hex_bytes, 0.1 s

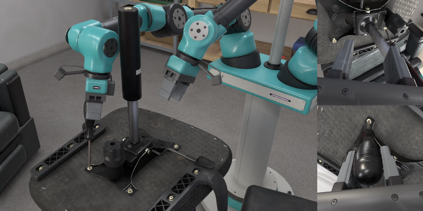R -179 484 742, -15 97 -21, -16 19 97, 33. L 33 450 782, -42 87 -26, -54 -47 -70, 49. Camera 1450, 0 53 85, 100 0 0

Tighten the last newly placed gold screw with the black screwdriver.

8018027E78067FB916FFD8008008008008008007A1
